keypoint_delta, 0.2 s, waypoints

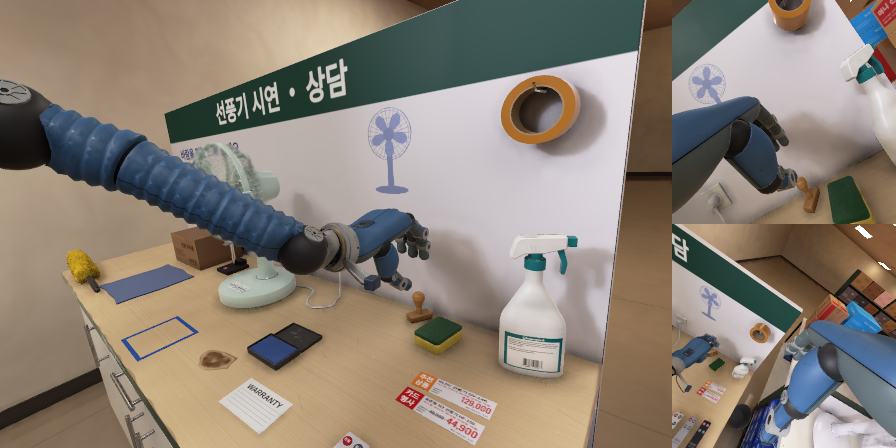R 219 -272 267, 0 100 0, 69 0 72, 154, tips 26 -17 196, 37 167 199, 7 168 200, -22 168 194. L 147 284 694, 44 77 47, -55 64 -54, 56, tips 27 -34 198, 37 -116 200, 7 -116 200, -22 -117 194. Camera 452, -2 24 97, 100 9 0

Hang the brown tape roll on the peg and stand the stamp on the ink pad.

R500500500501500500500501500 L502559527500499495494508495t500501500i500500501r500500500
